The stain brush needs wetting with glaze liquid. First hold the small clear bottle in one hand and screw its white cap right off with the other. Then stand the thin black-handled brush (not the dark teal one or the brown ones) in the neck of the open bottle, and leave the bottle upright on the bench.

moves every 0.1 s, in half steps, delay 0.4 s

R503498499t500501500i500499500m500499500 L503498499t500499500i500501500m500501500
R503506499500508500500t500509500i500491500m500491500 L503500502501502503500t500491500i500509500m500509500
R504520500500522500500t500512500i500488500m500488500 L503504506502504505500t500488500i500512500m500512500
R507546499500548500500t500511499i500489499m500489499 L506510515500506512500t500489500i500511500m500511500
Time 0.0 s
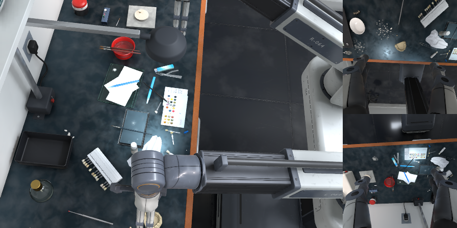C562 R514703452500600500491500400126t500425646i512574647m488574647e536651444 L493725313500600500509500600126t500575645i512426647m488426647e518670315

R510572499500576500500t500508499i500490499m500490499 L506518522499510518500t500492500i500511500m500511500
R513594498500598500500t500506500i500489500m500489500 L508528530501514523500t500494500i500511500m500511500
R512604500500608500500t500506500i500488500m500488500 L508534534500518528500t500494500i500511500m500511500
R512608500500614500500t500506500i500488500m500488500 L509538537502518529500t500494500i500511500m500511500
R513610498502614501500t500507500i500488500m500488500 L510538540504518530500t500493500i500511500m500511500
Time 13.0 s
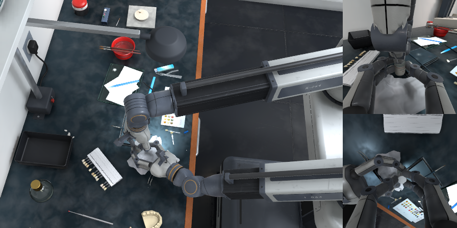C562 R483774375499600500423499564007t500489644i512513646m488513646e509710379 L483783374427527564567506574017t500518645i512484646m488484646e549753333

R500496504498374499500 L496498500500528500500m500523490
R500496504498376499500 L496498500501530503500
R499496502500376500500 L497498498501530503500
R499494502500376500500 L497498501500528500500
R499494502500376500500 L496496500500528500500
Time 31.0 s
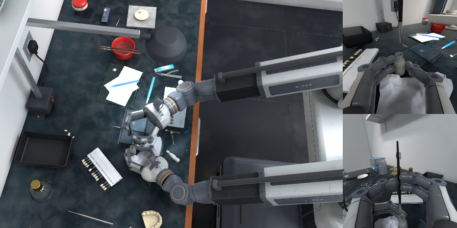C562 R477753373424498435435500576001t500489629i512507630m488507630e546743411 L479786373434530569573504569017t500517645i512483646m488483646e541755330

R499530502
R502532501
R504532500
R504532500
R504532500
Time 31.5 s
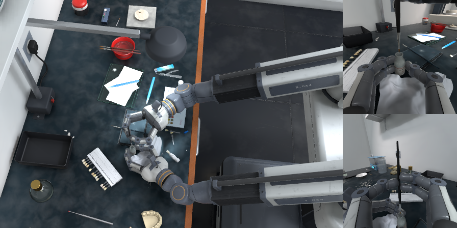C562 R476758373424498435435500576001t500489629i512507630m488507630e545748411 L479786373434530569573504569017t500517645i512483646m488483646e541755330

R502532501
R503526499
R503516499i500496498m500495496
R503508499
R502504501
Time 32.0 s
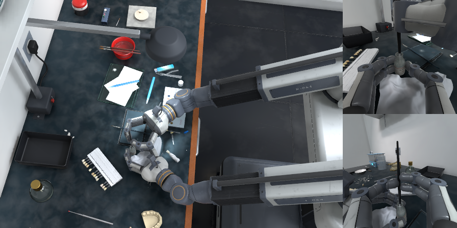C562 R476767373424498435435500576001t500489629i512507630m488507630e544755412 L479786373434530569573504569017t500517645i512483646m488483646e541755330

hold
hold
hold
Rt500503499i500498499m500497499 Lt500480491i500515494m500515494
Rt500499500i500499500m500499500 Lt500493497i500504498m500504498
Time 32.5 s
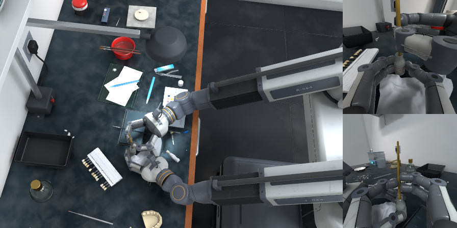C562 R476770373424498435435500576001t500489629i512507630m488507630e544758412 L479786373434530569573504569017t500517645i512483646m488483646e541755330

Rt500498500i500501500m500501500 Lt500508500i500491500m500491500
Rt500497500i500503500m500503500 Lt500514501i500487501m500487501
R503498499t500497499i500504499m500504499 Lt500515501i500486501m500486501
Rt500493500i500509500m500509500 Lt500509500i500492500m500492500
Rt500490501i500513500m500513500 Lt500502500i500498500m500498500
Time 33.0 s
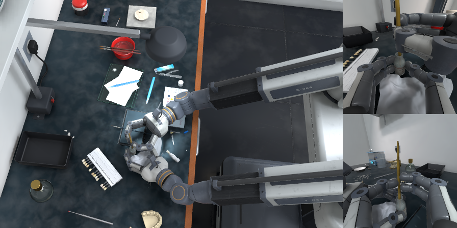C562 R476770373424498435435500576003t500488629i512508631m488508630e544758412 L479786373434530569573504569020t500519645i512481646m488481646e541755330

Rm500511501
hold
Rt500498500
hold
hold
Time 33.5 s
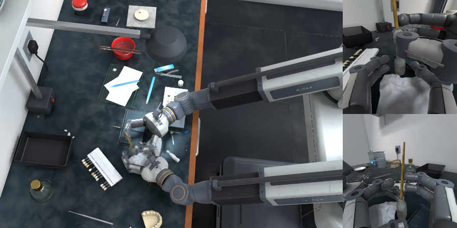C562 R476770373424498435435500576025t500478630i512520630m488520630e544758412 L479786373434530569573504569045t500531645i512470647m488470647e541755330

R505498503 L504494497
R511496509 L508490493
R523492520 L519482483
R536486529501498498500 L529472473
R547476538503498495500 L537464463
R550464542507500492500 L542462457
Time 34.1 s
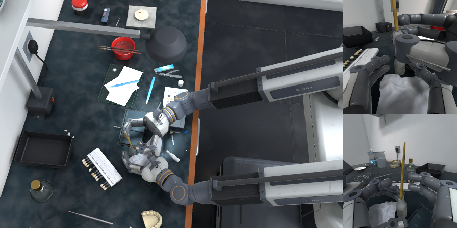C562 R477770374424498435435500576030t500476630i512523630m488523631e545758412 L479786372434530569573504569044t500531645i512470647m488470647e542755329

R548458541510500490500 L545462456
R545456539510500490500 L542464457
R535462531508500491500 L534470464
R525474521507500492500 L524480477
R514484512 L514488487
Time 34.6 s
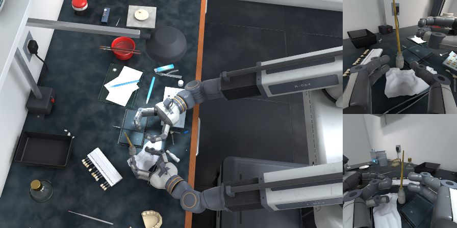C562 R488764383424505435435500576030t500476630i512523630m488523631e556748420 L488778363433530568573504569044t500531645i512470647m488470647e551747322

hold
hold
hold
hold
hold
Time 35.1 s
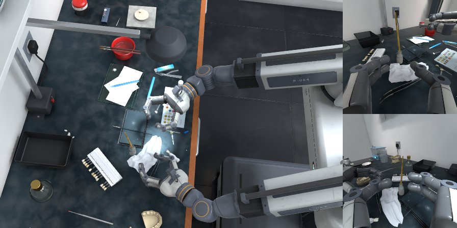C562 R493759388425512435435500576030t500476630i512523630m488523631e561740423 L494774357434530569573504569044t500531645i512470647m488470647e557743318

R501498498
hold
hold
hold
hold
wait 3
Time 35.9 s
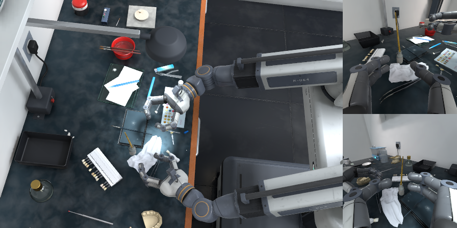C562 R493759388425512435435500576030t500476630i512523630m488523631e561740423 L494774358434530569573504569044t500531645i512470647m488470647e557743318

hold
hold
hold
hold
hold
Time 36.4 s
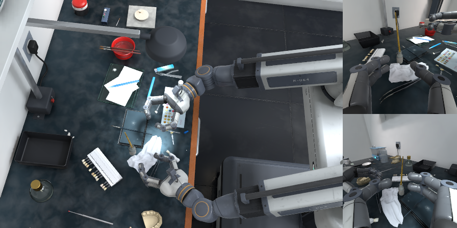C562 R493759388425512435435500576030t500476630i512523630m488523631e561740423 L494774358434530569573504569044t500531645i512470647m488470647e557743318

done
